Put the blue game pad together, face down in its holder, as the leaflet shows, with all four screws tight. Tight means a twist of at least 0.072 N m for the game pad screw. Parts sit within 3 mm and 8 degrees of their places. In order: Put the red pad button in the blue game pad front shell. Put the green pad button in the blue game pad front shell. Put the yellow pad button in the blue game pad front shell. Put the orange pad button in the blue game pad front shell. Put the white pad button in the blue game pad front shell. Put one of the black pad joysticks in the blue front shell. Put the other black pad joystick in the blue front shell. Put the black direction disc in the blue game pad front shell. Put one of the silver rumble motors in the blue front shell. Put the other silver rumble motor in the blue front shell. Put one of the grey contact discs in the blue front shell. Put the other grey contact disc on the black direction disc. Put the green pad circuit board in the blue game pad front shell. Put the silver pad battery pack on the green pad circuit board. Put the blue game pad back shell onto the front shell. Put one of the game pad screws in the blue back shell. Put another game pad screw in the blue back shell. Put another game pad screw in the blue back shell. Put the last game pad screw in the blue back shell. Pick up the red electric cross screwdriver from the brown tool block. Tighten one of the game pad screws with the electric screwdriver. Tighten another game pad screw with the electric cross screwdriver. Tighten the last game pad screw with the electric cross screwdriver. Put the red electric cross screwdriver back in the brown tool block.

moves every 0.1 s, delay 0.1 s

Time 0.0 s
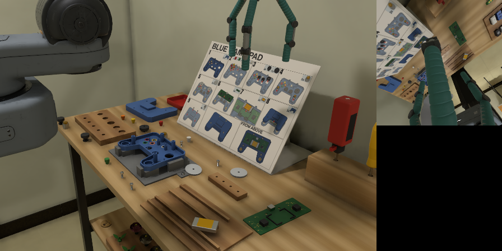C524 R538551442500600499558499419128e487461416

hold
R500502500
R500508500e500508500
R500517500e500517500
R500523500e500522500
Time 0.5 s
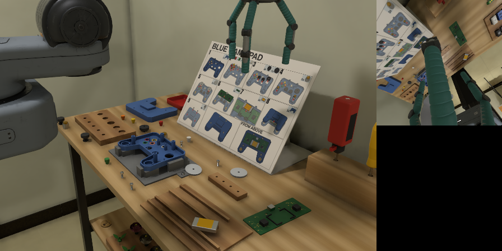C524 R538554442500600499558499419128e488462416

R500526500e501522500
R500525500e501521500
R500521500e500520500
R500519500e499520500
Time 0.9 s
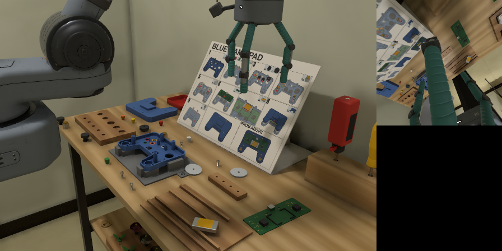C524 R538565442500600499558499419128e488471416

R500519500e499521500
R500521500e500521500
R500519500e500520500
R500514500e499519499
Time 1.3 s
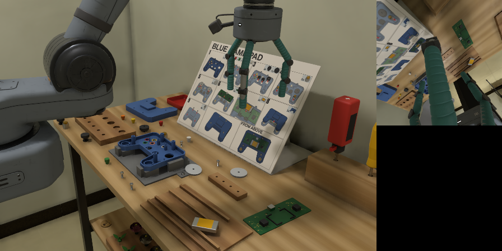C524 R538573442500600499558499419128e488480416

Re499511499
hold
hold
hold
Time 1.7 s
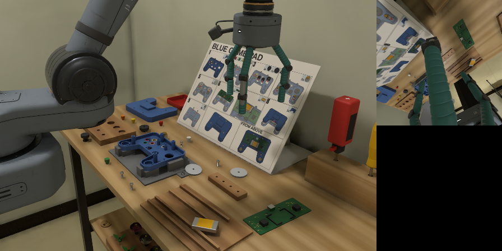C524 R538575442500600499558499419128e487485416

hold
R494502508
R487503517500500500460
R478505529500500500460
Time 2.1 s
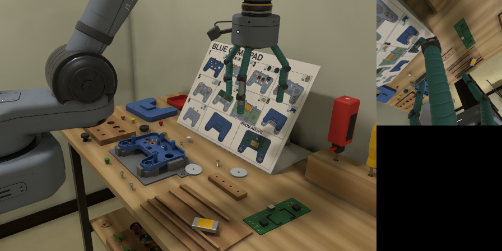C524 R536576445500600499558500419128e486484417

R472507537500500500460
R468509542500500500460
R467509543500500500460
R467509543500500500460
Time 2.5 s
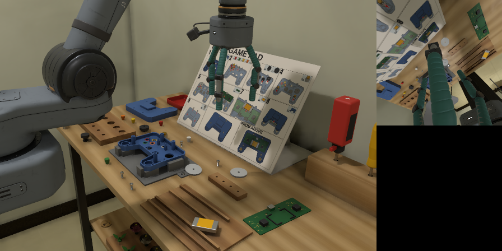C524 R525579460500600499558499419105e482484424

R468510543500500500460
R468511543500500500460
R468511543501500500462
R468512542
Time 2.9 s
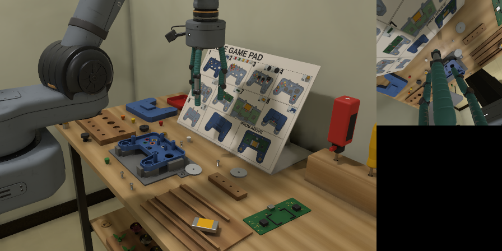C524 R511584478500600499558499419069e476485436

R468513542
R468514542
R468515542
R469517542
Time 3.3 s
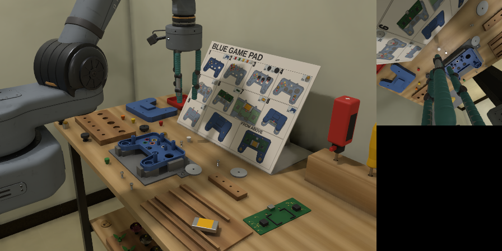C524 R497590496500600499558499419044e470489449

R470520541
R471524539
R473527536
R478532529
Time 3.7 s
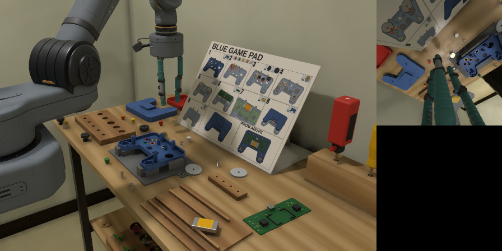C524 R484599513500600499558499419044e464497464

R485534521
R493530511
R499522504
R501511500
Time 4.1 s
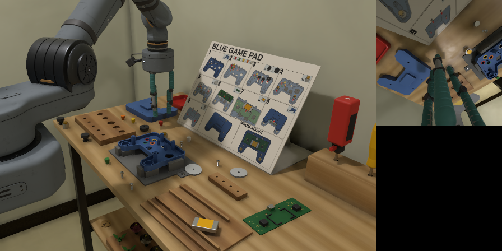C524 R479612521500600499558499419044e461506474

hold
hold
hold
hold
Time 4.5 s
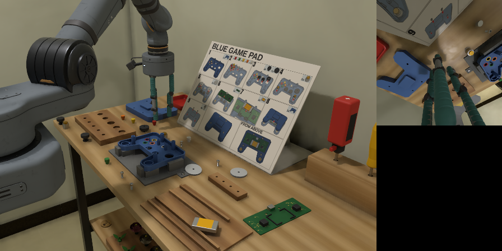C524 R479614521500600500558500419044e461507474

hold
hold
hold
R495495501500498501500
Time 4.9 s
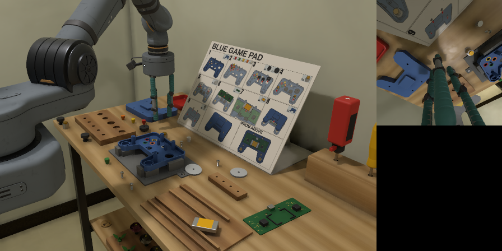C524 R479614521500600500558500419044e462507474

R488491503500496501500
R477493506500494500500
R470499507500493500500
R475505506500494500500
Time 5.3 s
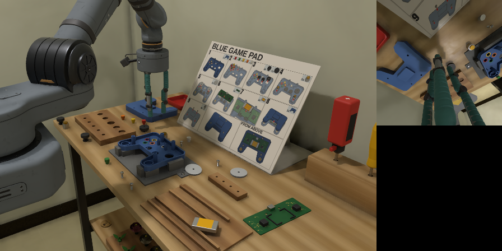C524 R472611523500600500563500423044e459505474

R486509504499497500500
R495507501
R498502501500499500500
R500500500
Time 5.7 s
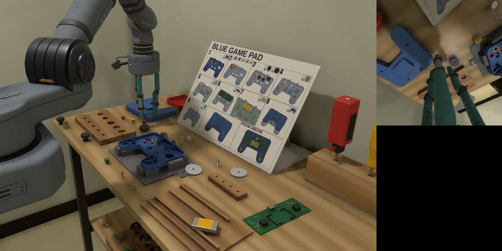C524 R467614524500600499567500425044e454506477

hold
hold
hold
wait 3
R498503500500502500480
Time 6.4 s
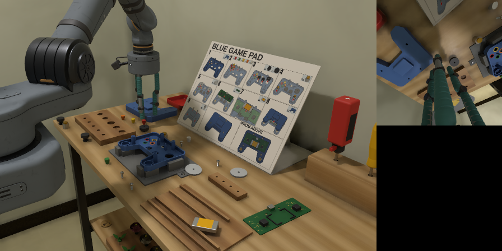C524 R467614524500600500567500426045e454506477

R496506501500505500500
R494509501500507500500
R494510501500508500500
R497510501
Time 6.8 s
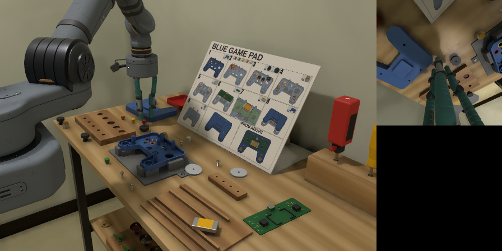C524 R465617524500600500561500421026e454507478

R499510500501502500500
R500507500501501500500
R500503500500501500485
hold
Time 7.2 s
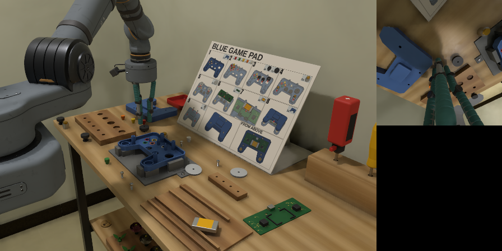C524 R464620524500600500558500419024e453509479

hold
R500500500500499500500
hold
hold
